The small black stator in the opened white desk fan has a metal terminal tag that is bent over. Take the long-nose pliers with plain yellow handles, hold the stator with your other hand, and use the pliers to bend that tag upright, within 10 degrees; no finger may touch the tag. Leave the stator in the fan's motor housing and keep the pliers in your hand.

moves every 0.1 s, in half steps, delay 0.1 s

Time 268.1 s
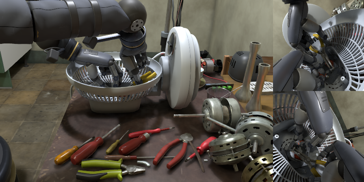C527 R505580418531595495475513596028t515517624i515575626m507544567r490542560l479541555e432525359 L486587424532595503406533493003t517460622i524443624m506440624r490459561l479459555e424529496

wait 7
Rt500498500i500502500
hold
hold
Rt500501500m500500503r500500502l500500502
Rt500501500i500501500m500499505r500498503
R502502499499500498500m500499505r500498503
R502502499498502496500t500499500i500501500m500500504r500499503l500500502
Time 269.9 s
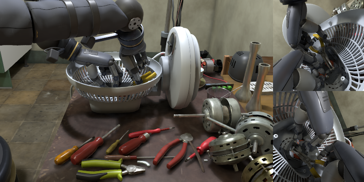C527 R506580418535593493478515596030t515516624i515578626m507544574r490540565l478540558e432526356 L486587424532595503406533493003t517460622i524443624m506440624r490459561l479459555e424529496

R502500499499500494500
R503500501497500493500l501500501e503492488
R503500503497502493500l501500501
R504502500498502494500t500499500i500501500
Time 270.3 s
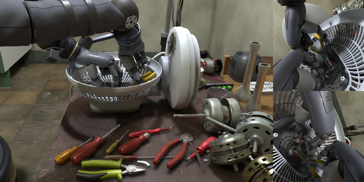C527 R506579418540591491479518596032t515514624i515579626m507544574r490540566l479540559e432525353 L486587424532595503406533493003t517460622i524443624m506440624r490459561l479459555e424529496

R503502501498502494500l500499500
R503502501498502494500t500499500i500501500
R503500501498502494500
R503500501498502494500
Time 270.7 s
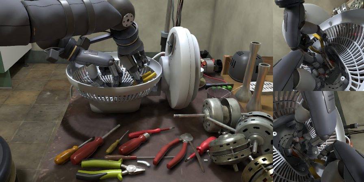C527 R506579418543589489482520596033t515514624i515580626m507544574r490540566l478539559e432525351 L486587424532595503406533493003t517460622i524443624m506440624r490459561l479459555e424529496

R503500501497502493500
R503502501
R503502501498500496500
hold
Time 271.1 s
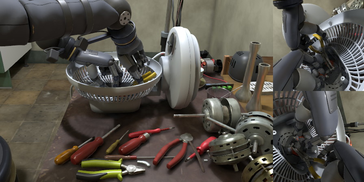C527 R507579418547587487483523596034t515513624i515580626m507544574r490540566l478539559e432525350 L486587424532595503406533493003t517460622i524443624m506440624r490459561l479459555e424529496

hold
hold
hold
Rt500498500i500502500
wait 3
R503502501t500498500i500502500
R503502501497502499500
R505500502t500497500i500503500
